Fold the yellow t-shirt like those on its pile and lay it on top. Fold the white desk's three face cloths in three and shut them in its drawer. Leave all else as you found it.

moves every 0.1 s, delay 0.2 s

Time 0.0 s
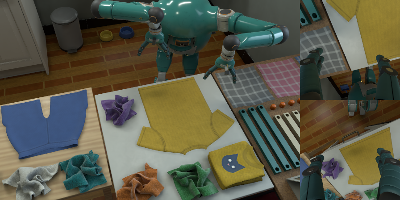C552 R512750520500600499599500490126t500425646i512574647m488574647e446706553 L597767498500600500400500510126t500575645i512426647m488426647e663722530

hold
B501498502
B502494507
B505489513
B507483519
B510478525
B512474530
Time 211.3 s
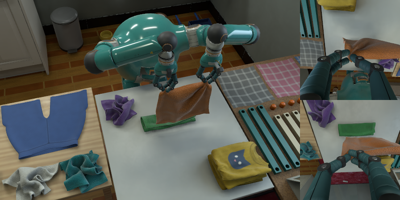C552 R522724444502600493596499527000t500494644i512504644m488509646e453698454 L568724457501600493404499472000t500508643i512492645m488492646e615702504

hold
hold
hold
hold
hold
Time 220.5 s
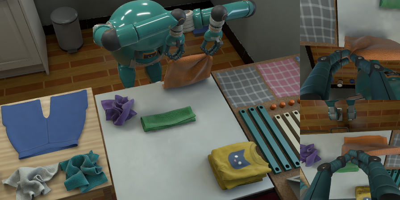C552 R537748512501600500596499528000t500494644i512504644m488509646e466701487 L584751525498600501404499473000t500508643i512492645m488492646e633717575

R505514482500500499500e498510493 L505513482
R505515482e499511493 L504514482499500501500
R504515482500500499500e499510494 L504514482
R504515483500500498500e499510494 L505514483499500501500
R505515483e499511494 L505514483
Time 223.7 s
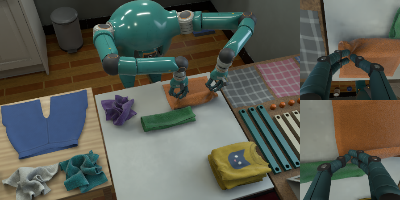C552 R544787484507600502596493527000t500494644i512504644m488509646e466724476 L592787497493600498404493472000t500508644i512492645m488492646e633727563

R496509512 L497508511
R497509512 L497507511
R497507512 L497506511
R497505511 L498505510
R497503508 L498503507
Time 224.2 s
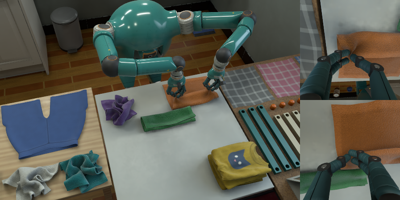C552 R542792491507600502596493527000t500494644i512504644m488509646e465726475 L590791503493600498404493472000t500508644i512492645m488492646e635728567

R498503506 L499502505
L500501503
hold
hold
hold
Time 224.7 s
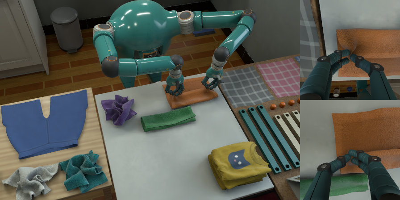C552 R541794494507600502596493527000t500494644i512504644m488509646e465726475 L589793506493600498404493472000t500508644i512492645m488492646e635728569

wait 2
Rt500499500i500503501m500499499 Lt500494497i500505498m500505497
R499499500t500490502i500512502m500507501 Lt500505500i500494500m500494500
Rt500483502i500518502m500514501 Lt500515502i500486501m500486501
Rt500484501i500517501m500514500 Lt500517502i500484501m500484501
Rm500510500 Lm500489501
Rt500495500i500505500
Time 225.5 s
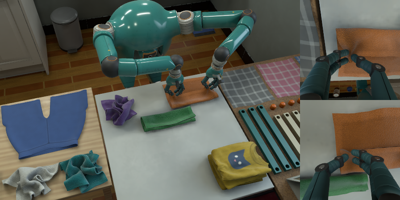C552 R541793494507600502596493527019t500482645i512517646m488518647e464726475 L589793506493600498404493472016t500517645i512484646m488483646e635728569

Li500498500
hold
hold
L501499501
R499499501
hold
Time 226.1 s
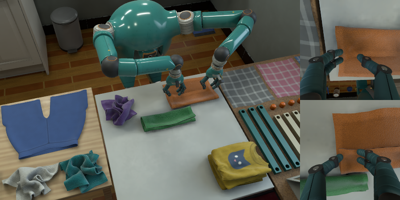C552 R541793494507600502596493527033t500474645i512524646m488525646e464726475 L589793507493600498404493472033t500526645i512475646m488476647e635728569

L500499500
hold
R499499500 L501499501
L501499501
R499499500
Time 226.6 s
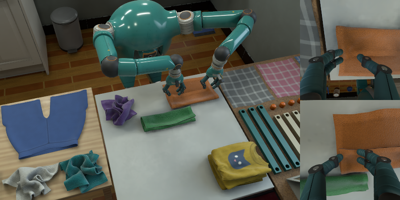C552 R540793494507600502596493527033t500474645i512524646m488525646e464726475 L590792507493600498404493472033t500526645i512475646m488476647e635728569

L500499500
hold
hold
R500497501500497500500 L500498501500498499500
R499494502499495501500 L500495503500495499500
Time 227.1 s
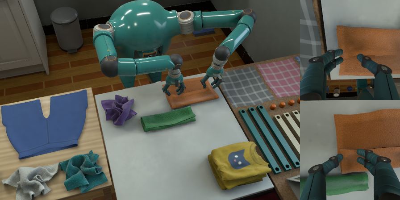C552 R540793494507600502596493527033t500474645i512524646m488525646e464726475 L590792507493600498404493472033t500526645i512475646m488476647e635728569

R498490503499492502500 L500491504501492498500
R499488504499488503500e505490504 L500488505501489497500
R499489504499486504500 L500489506501487496500
R498491505498485504500t500503500i500497500m500497500 L500491507502485496500t500496500i500504500m500503500
R498494505499483502500t500504499 L499495507502484498500t500497499i500502499m500503499e499495501
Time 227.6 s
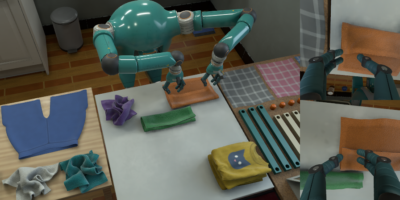C552 R539788496502600501590498544033t500474645i512524646m488525646e466722477 L590787509498600499410497456033t500526645i512475646m488476647e635726570

R498498505500483500500t500503500 L499498506501483499500t500498500i500502500m500503500
R497500505500483500500t500504499i500497499m500497499 L500500506500483500500t500496499i500503499m500503499
R497500505500483500500t500509497i500493498m500493498 L500500507500483500500t500491498i500507499m500507499
R498500505500483500500t500499500i500500501m500500501 L500500507500483500500t500499500i500501500m500501500
R498501505500483500500i500502501m500502501 L499500507500483500500t500503501i500499501m500498501
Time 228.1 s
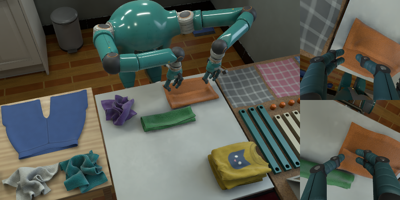C552 R538786499500600500574500568024t500479645i512521646m488521646e466722477 L590786513500600500426500433025t500521645i512479646m488480646e635725571

R498501506500483500500t500495502m500503501e499499500 L499500507500483500500
R498500506500484500500 L499500506500483500500t500502501
R498499506500484500500 L500500506500483500500
R498500506500483500500 L499500506501484500500
R498500506500483500500 L499500507501484500500
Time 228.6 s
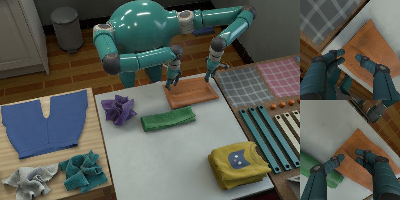C552 R537786502500600500549500587027t500477645i512521647m488521647e466723477 L589786516500600499452499412026t500522645i512480646m488479647e635725574

R498500506500483500500i500499500 L499500507500483500500t500499500m500501500
R498501506500483500500t500504499i500497499m500497499 L499501507500483500500
R498503506500483500500t500501500i500499500m500499500 L499503506500483500500
R497505506500483500500t500504499i500497499m500497499e502503500 L499505506500483500500
R497507507500483500500t500499500i500501500m500500501e501501500 L499507507500483500500
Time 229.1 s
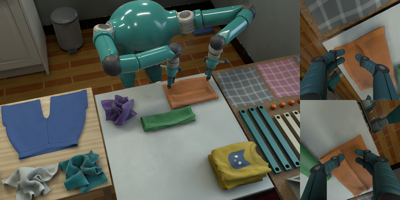C552 R535787505500600500514500599023t500479645i512520646m488520646e466726476 L588786520500600500485500401024t500521645i512480646m488480647e636725578

R498509507500484500500 L499509507500484500500
R498510506500484500500 L499510506500484500500
R498510505500485500500 L499510506501485500500
R498509506500487500500 L499509505500487500500
R499507504500490500500 L500508504500490500500
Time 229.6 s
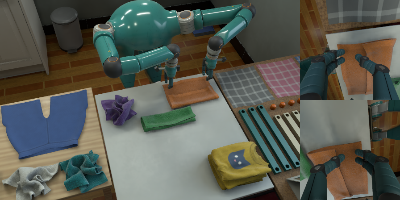C552 R534792509500600500483500599024t500479645i512520646m488520647e467728475 L588791524500600500516500401024t500521645i512480646m488480647e636726580

R499505503500493500500 L500505503500493500500
L500502501
hold
hold
R500501500 L500501501
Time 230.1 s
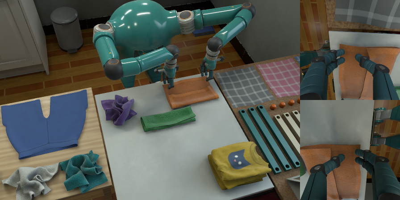C552 R533794510500600500472500596024t500479645i512520646m488520647e467730475 L587793525500600500527500404024t500521645i512480646m488480647e636726581

R500503500 L500503501
R499505501 L500505501
R499505501 L500505502
R500505500 L500504502
R500505500 L500504501
R500505501 L500505501
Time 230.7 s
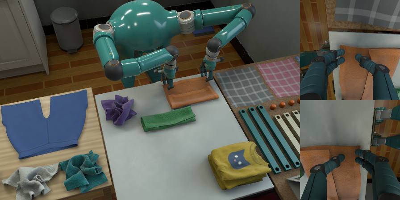C552 R533796510500600500473500596024t500479645i512520646m488520647e467731475 L587795526500600500527500404024t500521645i512480646m488480647e636727581

R499505501 L500505502
R499505501 L500505502
R500504500 L500505500
R500504500 L500504500
R500504500 L500504500
